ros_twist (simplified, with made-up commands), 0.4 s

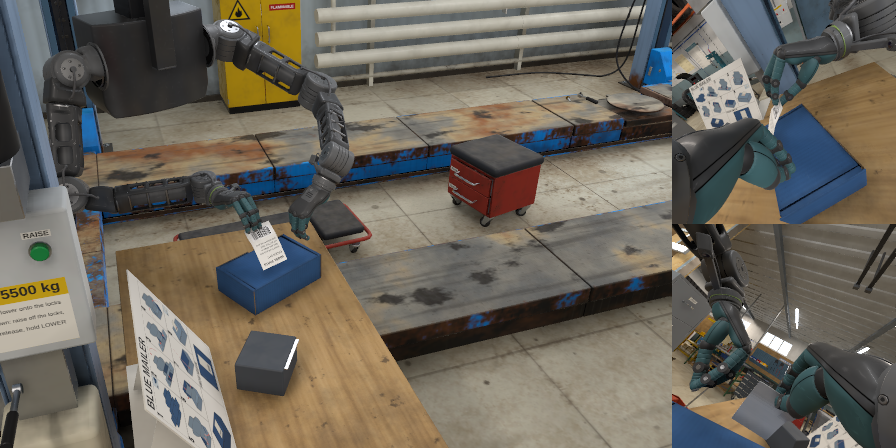R 546 -12 1006, 79 4 -61, 61 -1 79, 0, tips 16 41 124, 20 52 125, 5 52 124, -12 47 121. L 583 107 960, -9 0 -100, -9 100 1, 0, tips 15 -48 123, 24 -51 125, 4 -51 124, -13 -51 122. Base. Camera 1798 -810 1879, -65 56 -51, 65 76 1

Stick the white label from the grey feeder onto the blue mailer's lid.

right_twist: {linear: {x: 0.004, y: -0.004, z: -0.033}, angular: {x: -0.06, y: 0.00, z: 0.20}}
right_gripper: {position: 0.000}
right_thumb: {thumb_x: 0.000, thumb_y: 0.000, thumb_z: 0.000}
right_index: {index_x: 0.000, index_y: 0.000, index_z: 0.000}
right_middle: {middle_x: 0.000, middle_y: 0.000, middle_z: 0.000}
right_ring: {ring_x: 0.000, ring_y: 0.000, ring_z: 0.000}
left_twist: {linear: {x: 0.000, y: 0.000, z: 0.000}, angular: {x: 0.00, y: 0.00, z: 0.00}}
left_gripper: {position: 0.000}
left_thumb: {thumb_x: -0.005, thumb_y: 0.037, thumb_z: 0.013}
left_index: {index_x: 0.003, index_y: -0.019, index_z: 0.007}
left_middle: {middle_x: 0.001, middle_y: -0.010, middle_z: 0.005}
left_ring: {ring_x: 0.000, ring_y: 0.000, ring_z: 0.000}
cmd_vel: {linear: {x: 0.000, y: 0.000}, angular: {z: 0.000}}
